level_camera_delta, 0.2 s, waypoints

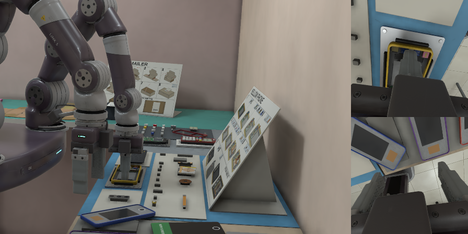R -168 333 964, 0 100 0, -18 0 -98, 94. L -125 432 1308, 0 100 0, -100 0 2, 0. Base. Camera 455, 1 19 98, 100 -5 0

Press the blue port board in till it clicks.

R500500500500500500500 L500504500500500500500 B500500500
